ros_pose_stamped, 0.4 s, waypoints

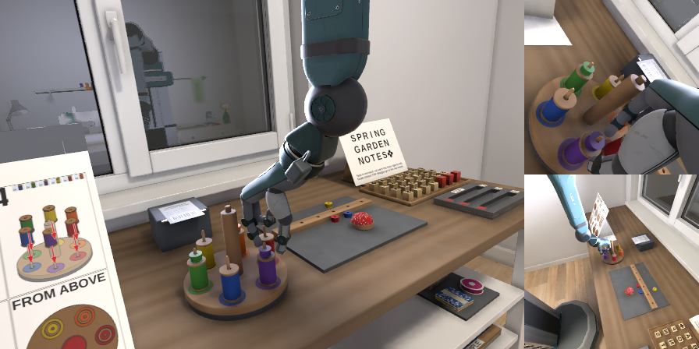R 501 233 91, 0 0 -100, 90 44 0, 16, tips 15 25 125, 16 68 126, 7 44 71. Base. Camera 97 427 323, 87 -42 -26, -45 -89 -9
pose: {position: {x: 0.5006, y: 0.2328, z: 0.0908}, orientation: {x: -0.529, y: -0.849, z: 0.001, w: 0.000}}
gripper: {position: 0.0161}
thumb: {thumb_x: 0.0154, thumb_y: 0.0248, thumb_z: 0.1249}
index: {index_x: 0.0155, index_y: 0.0683, index_z: 0.1257}
middle: {middle_x: 0.0067, middle_y: 0.0436, middle_z: 0.0707}
base: {forward: 0.0000, left: 0.0000, turn_left: 0.000}

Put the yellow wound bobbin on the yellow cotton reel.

pose: {position: {x: 0.5753, y: 0.1030, z: 0.0848}, orientation: {x: -0.645, y: -0.764, z: 0.006, w: 0.003}}
gripper: {position: 0.0158}
thumb: {thumb_x: 0.0156, thumb_y: 0.0242, thumb_z: 0.1249}
index: {index_x: 0.0154, index_y: 0.0685, index_z: 0.1257}
middle: {middle_x: 0.0061, middle_y: 0.0434, middle_z: 0.0742}
